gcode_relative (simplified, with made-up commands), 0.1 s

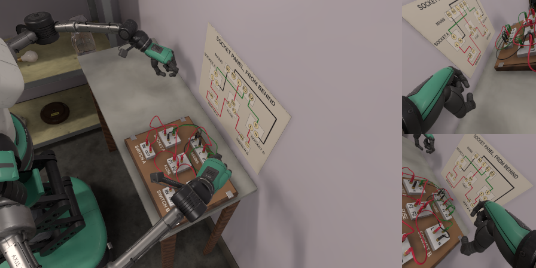R 579 -375 165, 28 10 -95, 80 53 29, 37, tips 15 11 113, 15 83 114, 7 44 75, -10 41 66, -21 39 59. L 667 96 108, 21 -21 -95, -67 68 -30, 5, tips 17 -32 106, 18 -62 107, 6 -44 74, -10 -40 66, -21 -39 59. Base. Camera 312 -644 900, 35 46 -82, 87 -48 10

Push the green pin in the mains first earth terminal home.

T1 G91 G1 X-12.3 Y-14.9 Z1.8 A0.0 B-0.4 C1.3 S37.0
T2 G91 G1 X0.0 Y0.0 Z0.0 A0.0 B0.0 C0.0 S6.1
